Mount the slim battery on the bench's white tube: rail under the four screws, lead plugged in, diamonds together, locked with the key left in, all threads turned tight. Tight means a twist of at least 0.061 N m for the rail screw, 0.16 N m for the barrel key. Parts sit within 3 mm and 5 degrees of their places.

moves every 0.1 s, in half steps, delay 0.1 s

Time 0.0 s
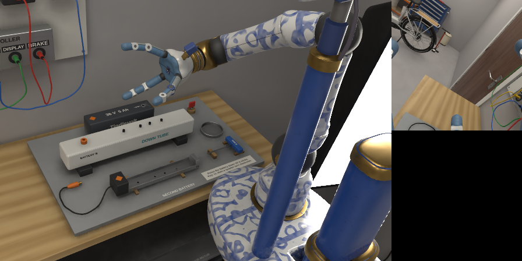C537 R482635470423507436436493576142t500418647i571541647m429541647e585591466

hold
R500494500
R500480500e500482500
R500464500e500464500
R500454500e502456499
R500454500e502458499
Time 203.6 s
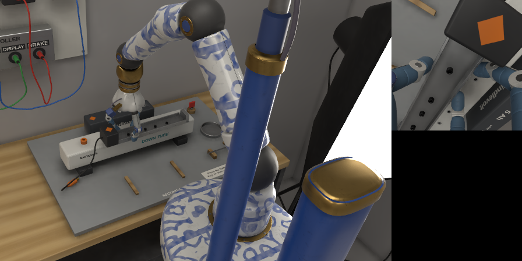C537 R471707519499600499444500583047t500461647i522517644m478517644e513595470

R486504544i494491497m506490497
R490510528501502502500
R496512514i495490498m503489498
R498508505
R499506503i496489497m503489497
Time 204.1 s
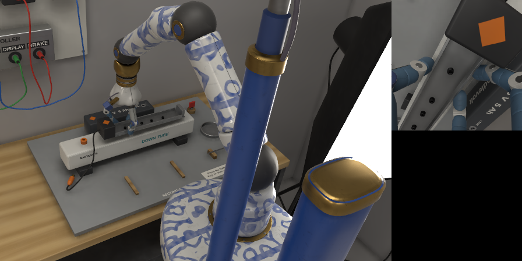C537 R468710526499600499445500584046t500461647i521517644m479517644e511599475

hold
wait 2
Ri497489497m503489497
hold
R502502499
R502504499i498488497
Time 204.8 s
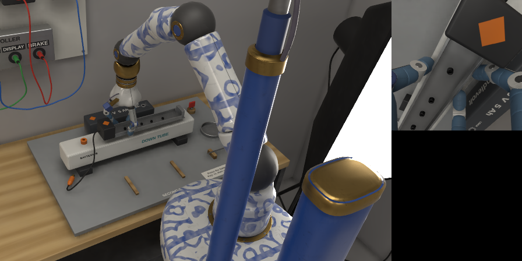C537 R468710526498600500445499584046t500461647i521517644m479517644e510599475

R500504500m502489497
R499506498
R499506498
R500504500i498489498m501489498
R501502502
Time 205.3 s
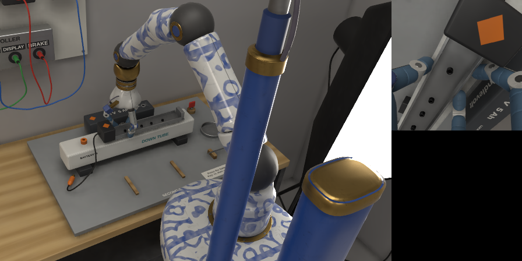C537 R468712526499600500445500584046t500461647i521516644m479516644e510600476

hold
R501498502
R499498503i493492496m506492497
R498498501
R499498498
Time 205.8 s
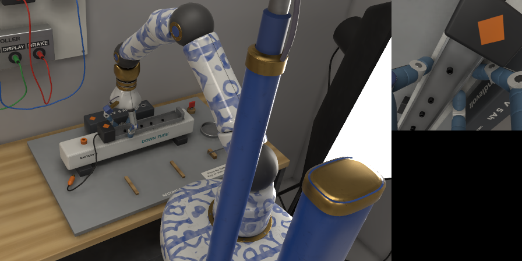C537 R468713526499600500445500584045t500461647i521517644m479517644e510600476

R498498496
R500498496
Ri496491497
R504498498
hold
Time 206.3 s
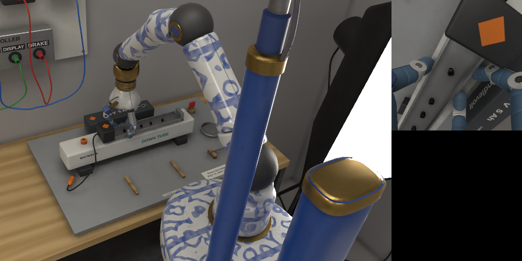C537 R468713526499600500445500584045t500461647i520517644m479517644e510600476

R503498501
R502498504
hold
R499498503
R498498501
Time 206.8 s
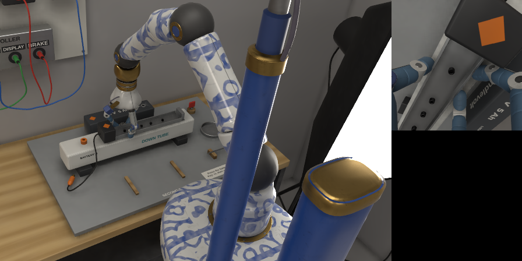C537 R468713526499600500445500584045t500461647i520517644m479517644e510600476

hold
R499498498
R501494497
R502492499
R500490500i496490497m505490497
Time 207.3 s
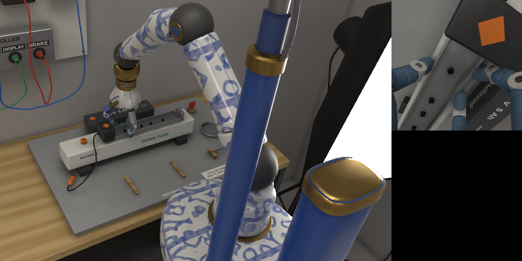C537 R468712526499600500445500584045t500461647i520517644m479517644e510600476

R499492503
R497494504
R497496506i494492497m506492497
R495498507
R495500507
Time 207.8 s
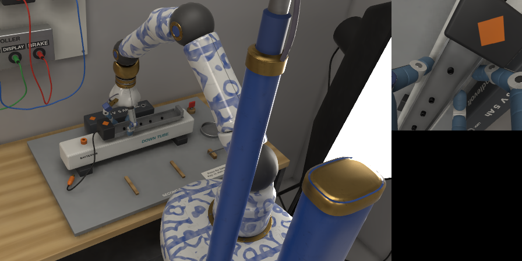C537 R467711527499600500445500584045t500461647i520517644m480517644e510600476

hold
hold
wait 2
R500498500499500498500
R500500500
hold
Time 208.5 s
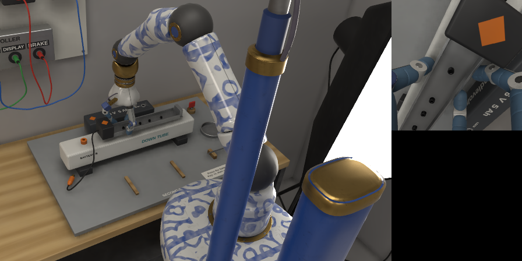C537 R467711528499600499445500584045t500461647i520517644m480517644e509601477

R503500501
hold
hold
hold
hold
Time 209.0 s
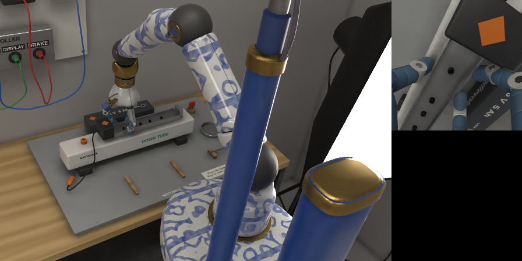C537 R467712528499600499445500584045t500462647i520517644m480517644e509601477

R499498498499500498500i495491497m505490497
hold
hold
R500500500
hold
R500500500
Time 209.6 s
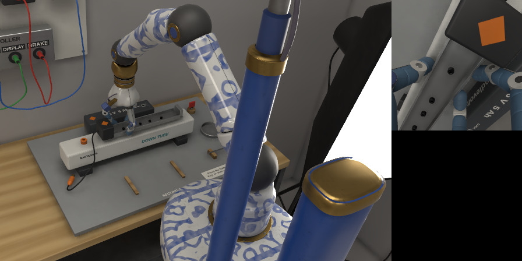C537 R467712528500600499445501584045t500461647i520517644m480517644e509602477

R502500499
R502502499
hold
hold
hold
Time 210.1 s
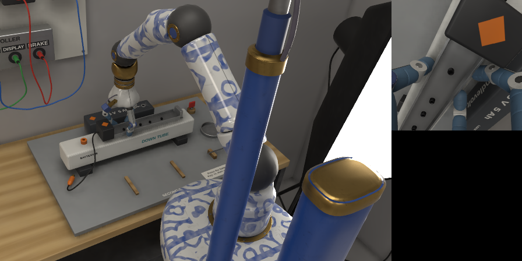C537 R467713528500600499445501584045t500461647i520517644m480517644e508602477

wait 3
R500498500
R500500500
R500502500
R500502500
R500502500
R500502500
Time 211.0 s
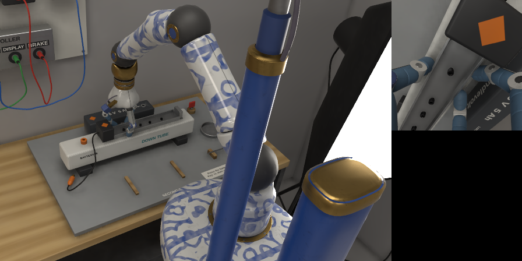C537 R467713528500600499445501584045t500461647i520517644m480517644e508602478

R500498500
hold
hold
hold
hold
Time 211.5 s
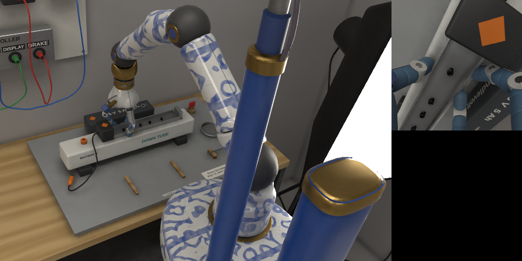C537 R467713528500600499445501584045t500461647i520517644m480517644e508602478

Ri496490497m504489497
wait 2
R502500499t500515496i495493498m505493498
Rt500507499i498496499m502496499
Rt500499500i501500500m499500500
Ri501500500m499500500
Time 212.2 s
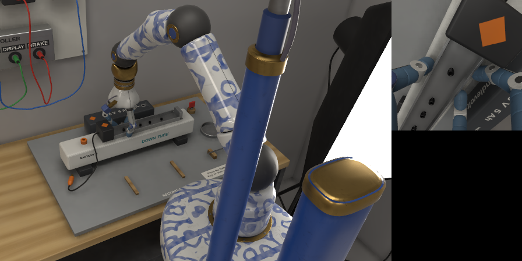C537 R467713528500600499445501584046t500461647i520518644m480518644e508602478

Rt500498500i502500500m498500500
R500500500t500498500i502501500m498500500
Rt500497500i504501500m496501500
Rt500492499i514505501m484506501
Rt500493500i515505502m485505502
Rt500497500i513503502m488503502
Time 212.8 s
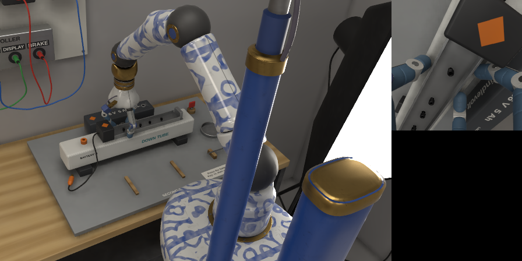C537 R467714528500600499445501584064t500453647i529521645m470521645e508602478

Rt500502500m493501501
R500496500i504500501m494501501
R500492500i503501501m495501501
R500482500i502500500m498500500
R500472500t500499500i502501500m499500500
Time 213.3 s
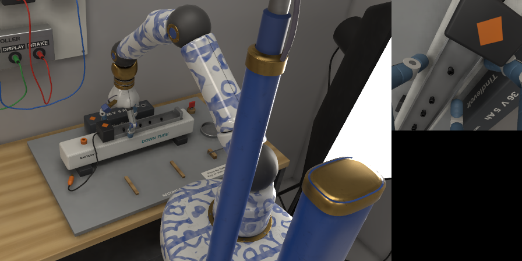C537 R467712528500600499445501584077t500454647i540523647m459523647e509601477

R500462500t500494500i506503500m495503500
R500454500t500488500i510506500m490506500
R502456499500502500500t500487500i511507500m489507500
R502464499
R500478500
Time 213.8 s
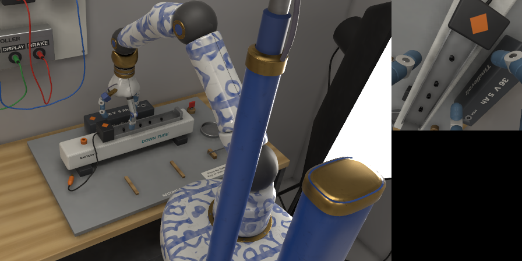C537 R467702528500600499446501584097t500443647i549528647m451528647e512598474

hold
hold
R505500502500504500500
R511500503498512501500
R521500505497522504500
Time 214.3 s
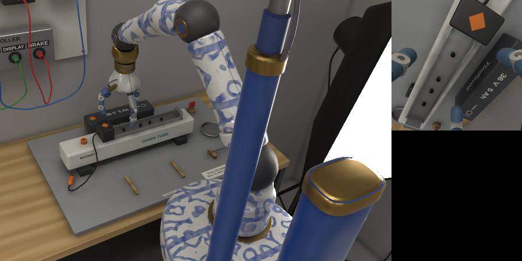C537 R468700528500600499447501585106t500439647i552531647m447530647e512597473

R532502508496532505500
R543502508492544507500
R550502511490552508500
R552502512489554506500
R554502511489554506500
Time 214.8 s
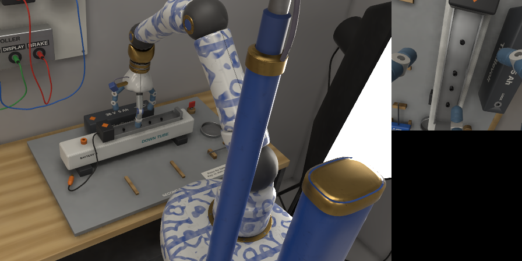C537 R477700530494600494479504598106t500439647i552531647m447531647e517595474

R553504509489554506500
R554504511489554504500
R551502510486554503500
R552502512485554502500
R554502511483552502500
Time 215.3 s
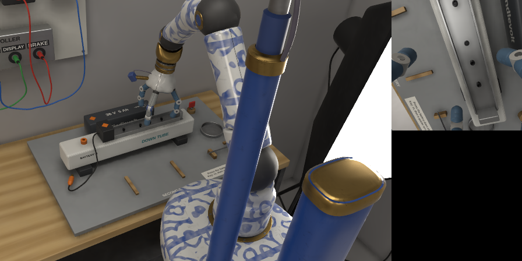C537 R492701533484598488535517592106t500439647i552531647m447531647e524593477

R553504509483552502500
R552504512482554501500
R552504512482554501500
R552504512481552499500
R553502509479550500500
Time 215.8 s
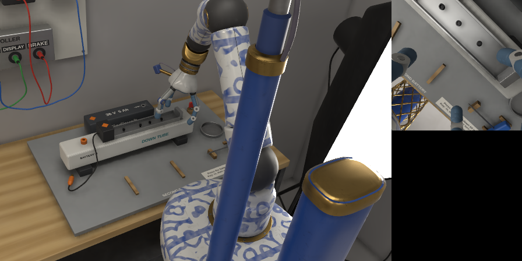C537 R505702536476595483572530563106t500439647i552531647m447531647e528594481

R553502509478550498500
R554504511477552496500
R552504512477552496500
R551504510476550497500
R553502509476550497500
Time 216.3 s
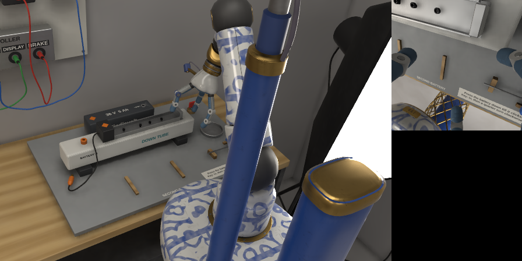C537 R521703539467591477593536509106t500439647i552531647m447531647e533598489

R554502511475550496500
R551502510472548495500
R551504510472548495500
R552504512472546495500
R554504511471546493500
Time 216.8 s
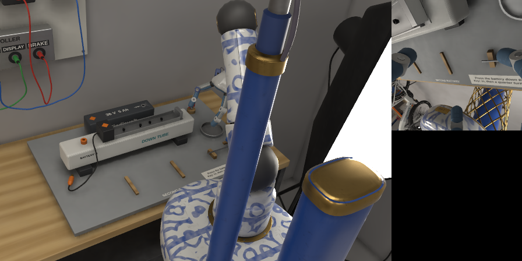C537 R536703542458586472586528457106t500439647i552531647m447531647e538605498

R553504509470546491500
R551504510468546492500
R552504512468546492500
R554504511467544491500
R551504510467544491500
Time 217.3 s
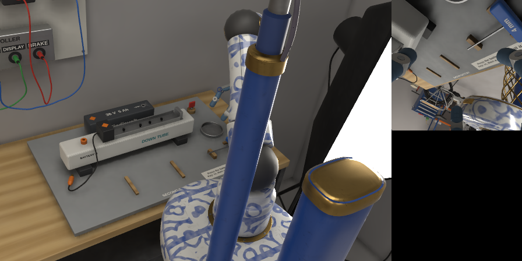C537 R549704545451581467562506422106t500439647i552531647m447531647e544613505

R551506510466544492500e528546530
R548510508467540491500
R538518506470534491500
R526530502478526494500
R514544497484518495500
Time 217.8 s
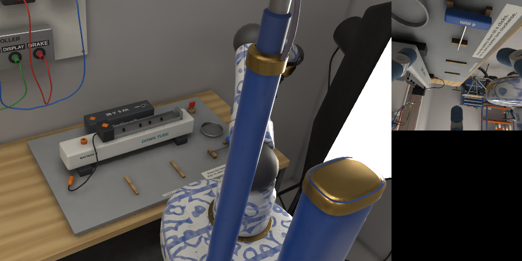C537 R562707547444574463525472407106t500439647i552531647m447531647e553627513

R502548495492510498500
R493546495497504499500
R492536493
R495524496
R496510497
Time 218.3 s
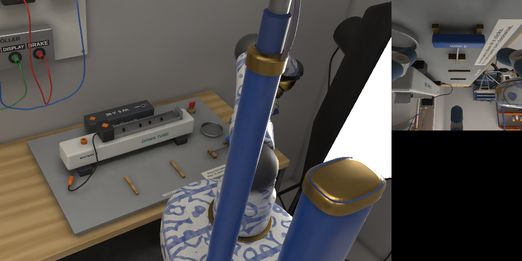C537 R562719546442572462518466408106t500439647i552531647m447531647e553633516

hold
hold
R500500500
hold
R496504497
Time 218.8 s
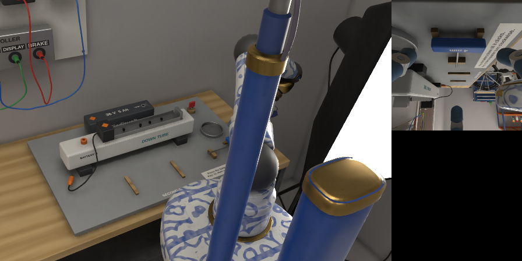C537 R562720545443573462518466408106t500439647i552531647m447531647e553633516

R493510495
R488518491500502500500
R483524486
R480526484
R481526486501502497500
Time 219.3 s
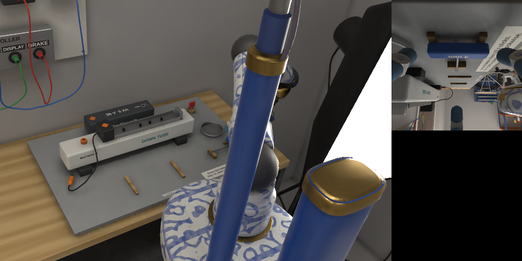C537 R558725543442572463517466408106t500439647i552531647m447531647e551633516

R487518489
R492512493
R495506496
hold
hold
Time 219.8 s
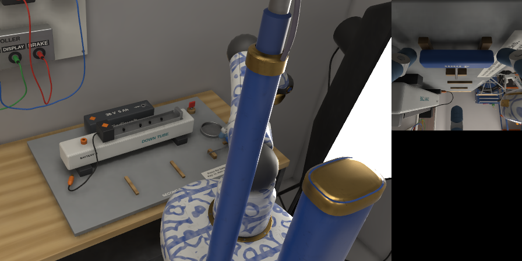C537 R556728541443573463516466407106t500439647i552531647m447531647e549633516

Rt500506500i499499500m502499500
Rt500511500i494496500m507496500
Rt500513500i491494500m510494500
Rt500508500i490494500m510494500
Rt500493500i501500500m504498500
Rt500493500i500499500
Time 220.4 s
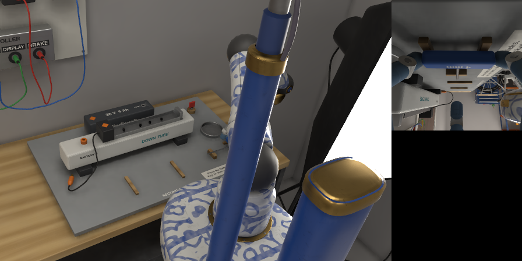C537 R556728541443573463516466407088t500447647i547528647m458525647e549633516

Rt500501499i494495499m506497499
Rt500511499i485491498m514492498
Rt500516498i481489497m518489496
Rt500514499i484489498
Rt500518498i483484497m511493497
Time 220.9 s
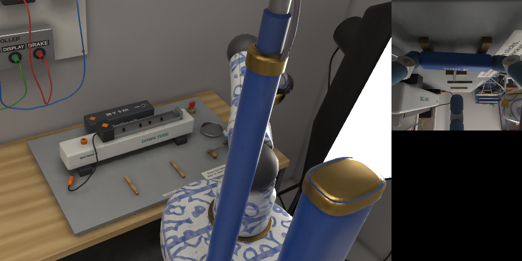C537 R556728541443573463516466407072t500447646i539529646m474515643e549633516

Rt500518498i485481497
Ri487480497m504498500
Ri487479496m501500500
hold
hold
R500492500i487478496
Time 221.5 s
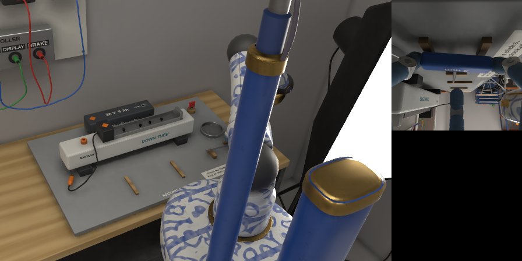C537 R556728541443573463516466407067t500448646i539529646m480512642e549633516

R500484500
R500472500
R498460501501498502500i488478496
R493454499506492506500
R487456501512484509500
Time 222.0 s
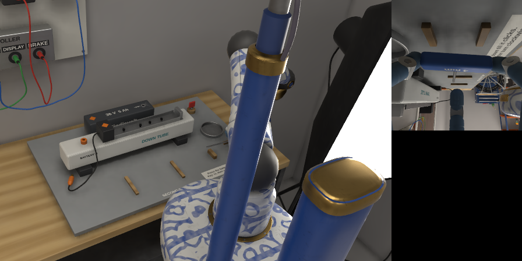C537 R555721541442573463518468407067t500448646i540528646m480512642e548627514

R480462504518476513500
R473470506523468517500
R469474506527464519500e491484491
R469476506528464521500i487477496
R469478506528462521500
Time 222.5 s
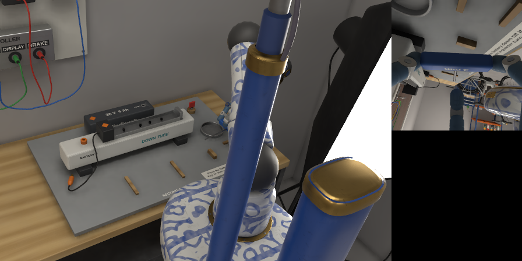C537 R549712542442572463546492412067t500448646i541528646m480512642e546621510

R469478506529462520500
R467478507529464520500
R467476507528464521500
R469478506529464523500
R469478506530464522500
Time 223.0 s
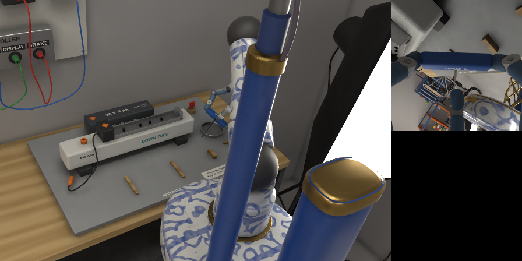C537 R541707544441571462570522433068t500448646i542527646m480512642e546617508

R469476506529464520500
R467476507529464520500
R467478507530464522500
R468478504530464522500
R469476506530464522500
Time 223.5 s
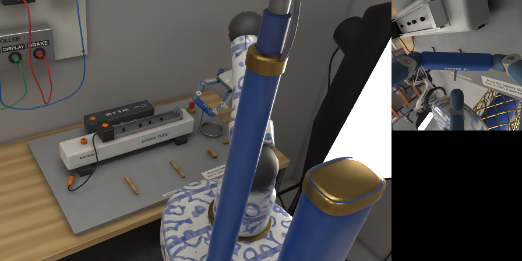C537 R532700545440570462580552471068t500448646i542527646m480512642e546613505

R469478506528464521500
R469478506528464521500
R469478506530464522500
R469478506530464522500
R469478506530466522500
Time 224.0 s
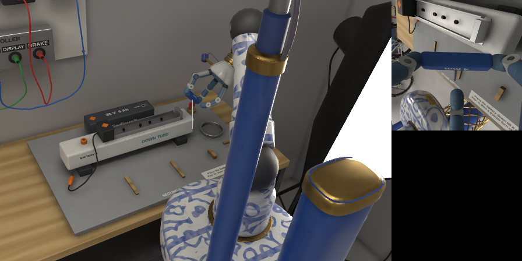C537 R522694547440569460568571521068t500448646i542527646m480512642e546610503

R467478507530466522500
R469476506530464522500
R469478506530464522500
R467478507530466522500
R467478507530466522500
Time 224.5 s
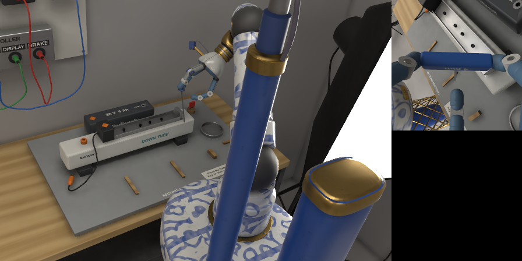C537 R513688549439568460538570560068t500448646i542527646m480512642e546608501

R469478506530466522500t499517498i487478496
R469478506531466524500
R469478506531466524500
R471484505529468520500
R472490504526470518500
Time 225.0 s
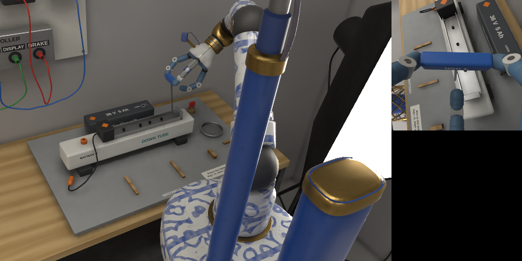C537 R504682550438567460500552586068t500448646i543527646m480512642e545607501

R479502503522476515500
R486512503516484512500
R492516502
R498516501503498501500
R500510500
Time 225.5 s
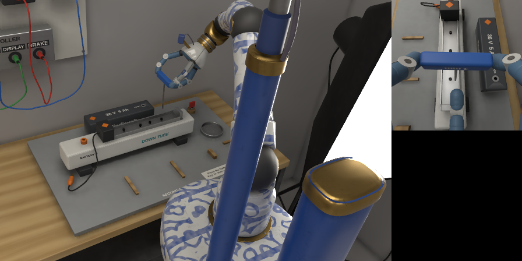C537 R500684551437567460482538591068t500448646i543527646m480512642e545609502

hold
hold
hold
R500502496
R500506491501498502500
R501510486
